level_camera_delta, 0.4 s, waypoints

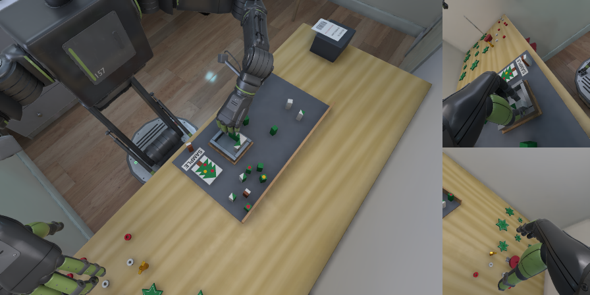R -267 398 -16, 0 100 0, 77 0 -64, 96, tips 15 -12 123, 21 106 124, 4 106 125, -13 107 122, -28 104 102. L -2 611 339, -1 100 -3, 63 3 78, 5, tips 15 -32 125, 16 -60 126, 7 -43 69, -10 -41 60, -21 -40 55. Base. Camera 672, -4 92 40, 100 4 0

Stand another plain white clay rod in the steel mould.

R500500500 L500502500500500500508t501505500i500495500m500500501r500500500l500500500 B500500500
